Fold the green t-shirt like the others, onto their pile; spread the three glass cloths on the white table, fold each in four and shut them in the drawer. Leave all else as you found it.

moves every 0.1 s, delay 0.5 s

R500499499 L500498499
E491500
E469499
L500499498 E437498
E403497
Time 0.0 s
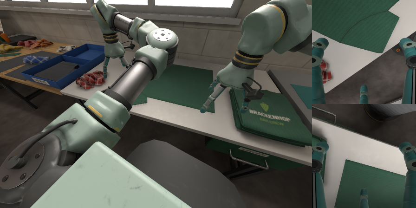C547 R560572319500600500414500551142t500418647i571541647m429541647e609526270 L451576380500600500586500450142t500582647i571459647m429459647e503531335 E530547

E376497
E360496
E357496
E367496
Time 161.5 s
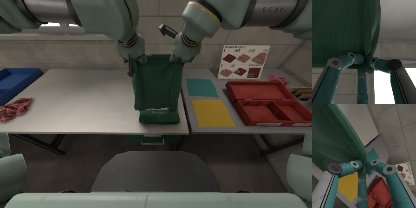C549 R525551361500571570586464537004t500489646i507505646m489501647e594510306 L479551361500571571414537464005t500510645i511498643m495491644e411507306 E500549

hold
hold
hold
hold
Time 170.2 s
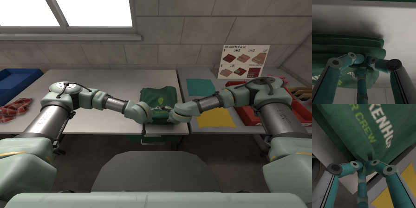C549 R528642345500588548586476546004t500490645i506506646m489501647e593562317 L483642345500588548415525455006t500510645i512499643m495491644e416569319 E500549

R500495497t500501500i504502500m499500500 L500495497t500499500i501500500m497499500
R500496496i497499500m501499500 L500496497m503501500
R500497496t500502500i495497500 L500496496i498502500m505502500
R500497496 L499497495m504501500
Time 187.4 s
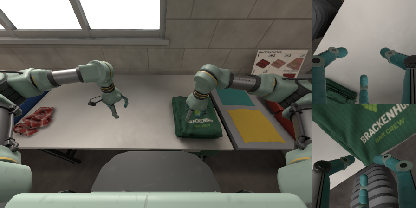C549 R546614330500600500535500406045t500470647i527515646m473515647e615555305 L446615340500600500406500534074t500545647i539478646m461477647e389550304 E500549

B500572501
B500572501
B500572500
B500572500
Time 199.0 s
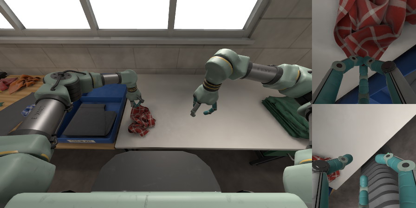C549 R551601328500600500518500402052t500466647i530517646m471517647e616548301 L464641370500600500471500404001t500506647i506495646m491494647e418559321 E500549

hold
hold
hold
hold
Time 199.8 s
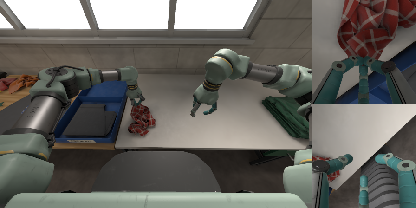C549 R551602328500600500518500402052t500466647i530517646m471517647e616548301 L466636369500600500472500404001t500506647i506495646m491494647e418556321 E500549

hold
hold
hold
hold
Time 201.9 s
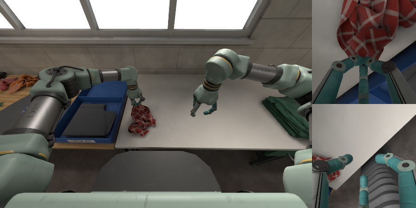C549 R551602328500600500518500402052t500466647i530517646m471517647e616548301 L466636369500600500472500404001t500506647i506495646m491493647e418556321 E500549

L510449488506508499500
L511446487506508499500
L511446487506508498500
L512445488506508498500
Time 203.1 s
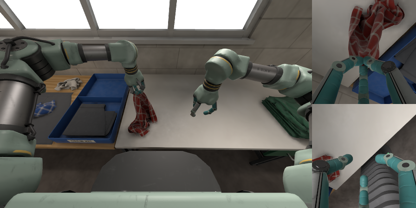C549 R551602328500600500518500402052t500466647i530517646m471517647e616548301 L474600362505599514454514412001t500506647i506495646m491493647e411534317 E500549

L517447489513510496500
L517447489513511496500
L517447490513511497500
L517447490513510496500
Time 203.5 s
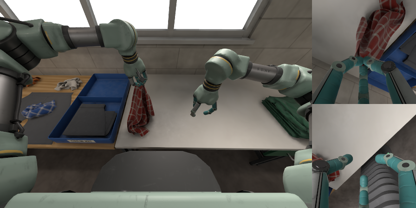C549 R551602328500600500518500402052t500466647i530517646m471517647e616548301 L479582359509597524446525420001t500506647i506495646m490493647e410524314 E500549

L518448490512510496500
L518449491512509496500m541525458
L516455492510508497500
L512464494508506498500
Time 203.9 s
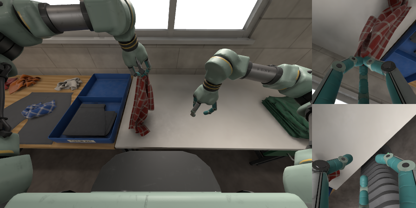C549 R551602328500600500518500402052t500466647i530517646m471517647e616548301 L485565356517592536439538431001t500505647i506494646m490493648e409516310 E500549

L507478495505504499500
hold
hold
hold
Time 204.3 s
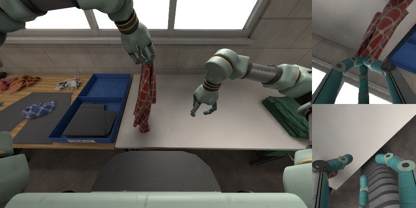C549 R551602328500600500518500402052t500466647i530517646m471517647e616548301 L491549354525585546434550444001t500505647i505494646m490493648e410509307 E500549

hold
hold
hold
hold
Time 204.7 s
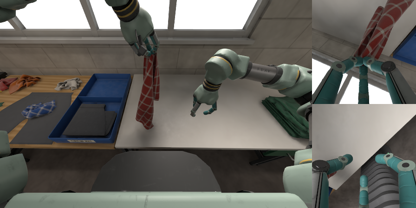C549 R551602328500600500518500402052t500466647i530517646m471517647e616548301 L494542353528582549432553450001t500505647i505494646m490493648e411506305 E500549

hold
hold
hold
hold
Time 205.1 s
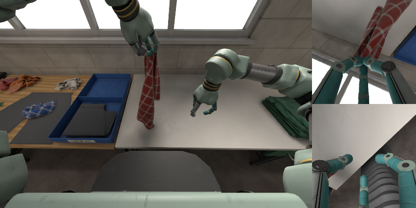C549 R551602328500600500518500402052t500466647i530517646m471517647e616548301 L494542353528582550432553450001t500505647i505494646m490493648e411506305 E500549

hold
hold
hold
hold
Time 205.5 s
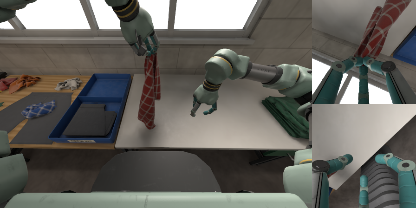C549 R551602328500600500518500402052t500466647i530517646m471517647e616548301 L494542353528582549432553450001t500505647i505494646m490493648e411506305 E500549

hold
hold
hold
hold
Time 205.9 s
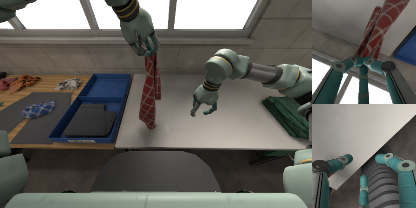C549 R551602328500600500518500402052t500466647i530517646m471517647e616548301 L494542353528582549432553450001t500505647i505494646m490493648e411506305 E500549

hold
hold
hold
hold
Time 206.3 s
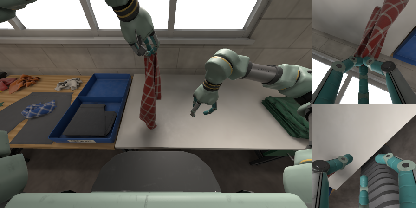C549 R551602328500600500518500402052t500466647i530517646m471517647e616548301 L494542353528582549432553450001t500505647i505494646m490493648e411506305 E500549

hold
hold
hold
hold
hold
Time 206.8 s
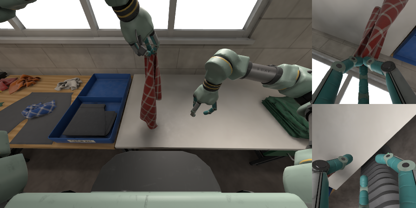C549 R551602328500600500518500402052t500466647i530517646m471517647e616548301 L494542353528582549432553450001t500505647i505494646m490493648e411506305 E500549

hold
hold
hold
hold
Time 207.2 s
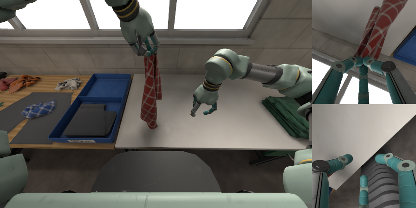C549 R551602328500600500518500402052t500466647i530517646m471517647e616548301 L494542353528582549432553450001t500505647i505494646m490493648e411506305 E500549

hold
hold
B500495500
B500486500
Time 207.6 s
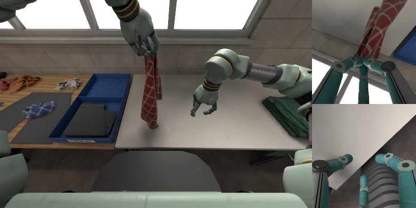C549 R551602328500600500518500402052t500466647i530517646m471517647e616548301 L494542353528582549432553450001t500505647i505494646m490493648e411506305 E500549

B500477500
B500468500
B500460500
B500453501
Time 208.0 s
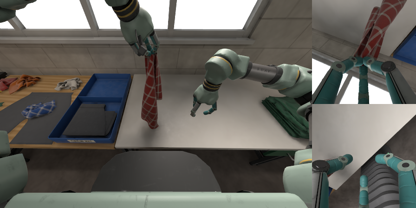C549 R551602328500600500518500402052t500466647i530517646m471517647e616548301 L494542353528582549432553450001t500505647i505494646m490493648e411506305 E500549

B500447501
B500443501
B500439500
B500437500
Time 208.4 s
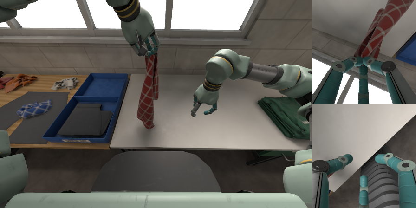C549 R553601328500600500518500402052t500466647i530517646m471517647e616548301 L495542353528582549432554450001t500505647i505494646m490493648e411506305 E500549

B501436501
B501437501
B500439500
B500442500
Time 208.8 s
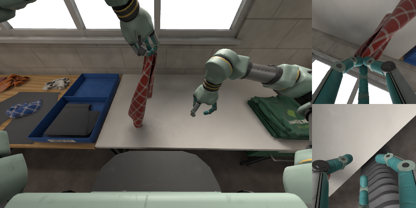C549 R552602328500600500518500402052t500466647i530517646m471517647e613548301 L494542353528582550432554450001t500505647i505494646m490493648e408506305 E500549

L497498498 B500447501
B500453501
B500460500
B500468500
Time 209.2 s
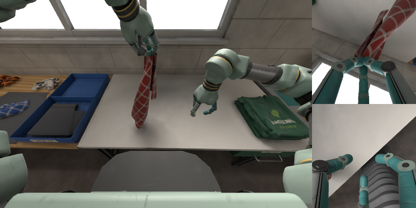C549 R551602328500600500518500402052t500466647i530517646m471517647e612548301 L494542353528582549432553450000t500505647i504495646m490493648e407506305 E500549

B500477500
B500486500
hold
hold
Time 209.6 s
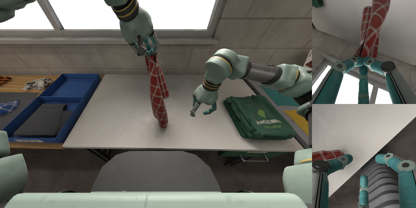C549 R551602328499600500518500402052t500466647i530517646m471517647e613548302 L493542353528582550432553450000t500505647i504495646m490493648e407506305 E500549

hold
hold
hold
R502499499
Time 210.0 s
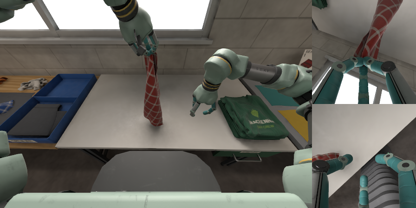C549 R550602328499600500518500402052t500466647i530517646m471517647e614548302 L493542353528582549432553450000t500505647i504495646m490493648e408506305 E500549

hold
hold
L497499499
hold
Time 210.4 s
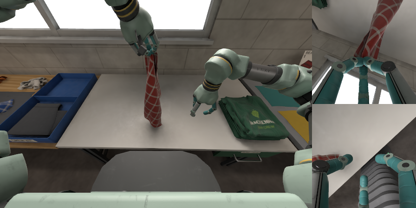C549 R552601328500600500518500402052t500466647i530517646m471517647e617548301 L494542353528582549432554450000t500505647i504495646m490493648e411506305 E500549

hold
hold
hold
hold
